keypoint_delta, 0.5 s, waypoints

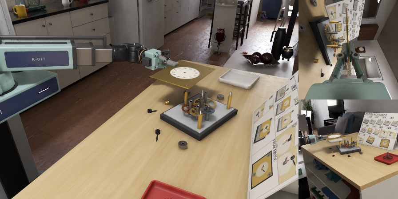R 87 362 888, 70 -2 -71, -1 -100 1, 2. Base. Camera 489, -1 50 87, 100 1 0

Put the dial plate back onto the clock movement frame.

R570506424472493476472502477 B500500500
